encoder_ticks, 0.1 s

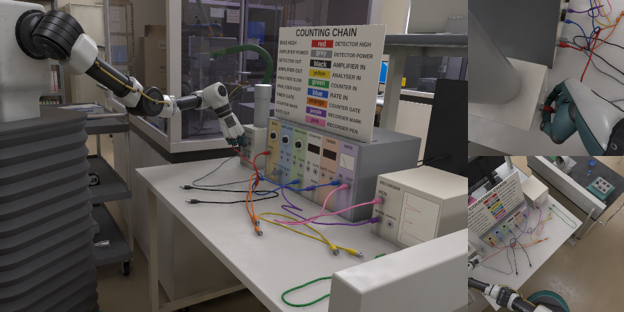R joints 50 8 42 -20 -80 137, 648 -401 892, 60 1 -80, -54 -73 -42, 0, tips 14 36 105, 18 58 109, 7 45 63, -10 43 56, -22 42 51. Torso joints 380. Base. Camera -703 -1078 1266, 85 45 -27, 47 -88 3
2621,2137,2529,1825,1134,3610,0,14,36,105,18,58,109,7,45,63,-10,43,56,-22,42,51,380,0,0,2048

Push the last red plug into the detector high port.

2635,2137,2507,1824,1147,3611,0,20,56,93,23,37,94,7,45,62,-10,42,56,-22,42,51,380,0,0,2048
